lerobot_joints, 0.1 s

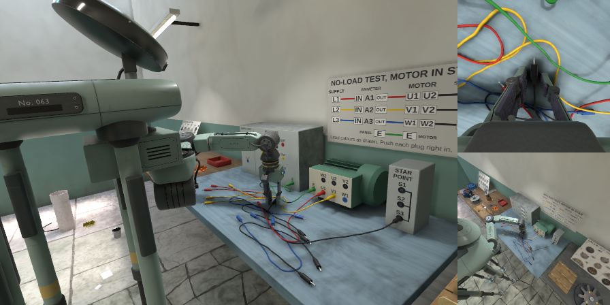R joints -69 99 82 127 -96 -91 -88, 626 45 20, 9 6 -99, 49 -87 -1, 26. Torso joints 594. Base. Camera 39 -646 437, 49 84 -23, 85 -51 -8
{"j1.pos": -68.9, "j2.pos": 98.8, "j3.pos": 82.3, "j4.pos": 126.6, "j5.pos": -95.6, "j6.pos": -91.0, "j7.pos": -87.7, "grip.pos": 22, "t1.pos": 593.9, "forward.pos": 0.0, "left.pos": 0.0, "turn_left.pos": 0.0}

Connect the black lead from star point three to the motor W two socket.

{"j1.pos": -68.9, "j2.pos": 98.7, "j3.pos": 82.6, "j4.pos": 126.7, "j5.pos": -95.3, "j6.pos": -90.8, "j7.pos": -88.0, "grip.pos": 0, "t1.pos": 593.7, "forward.pos": 0.0, "left.pos": 0.0, "turn_left.pos": 0.0}
